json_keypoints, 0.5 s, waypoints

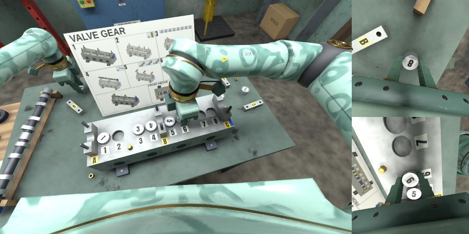R 362 -35 127, 0 0 -100, -98 -21 0, 34. L 596 399 31, 0 0 -100, 98 22 0, 34. Base. Head -3 61. Camera 146 -4 520, 49 -3 -87, -6 -100 0
{"right": {"points": [362.2, -35.6, 246.7, 388.2, -29.4, 126.7, 335.8, -40.9, 126.7]}, "left": {"points": [595.2, 399.2, 150.8, 621.8, 405.0, 30.9, 569.4, 393.4, 30.7]}, "base": [0.0, 0.0, 0.000], "head": [-0.060, 1.063]}

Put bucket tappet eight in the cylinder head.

{"right": {"points": [361.9, -35.6, 243.8, 383.0, -30.4, 123.7, 340.1, -39.8, 123.8]}, "left": {"points": [595.6, 398.6, 151.1, 617.3, 403.3, 31.2, 574.7, 393.8, 31.1]}, "base": [0.0, 0.1, 0.000]}
